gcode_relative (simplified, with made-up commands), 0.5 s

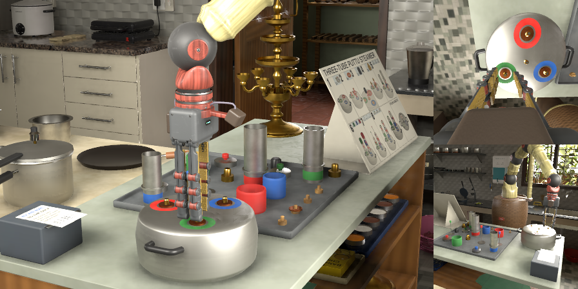R 507 498 136, 0 -1 -100, 9 -100 1, 39. Base. Camera -153 1505 571, 50 -82 -26, -85 -52 -1

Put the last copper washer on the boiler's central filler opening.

G91 G1 X-7.3 Y-96.5 Z16.7 A0.0 B0.0 C0.0 S44.2
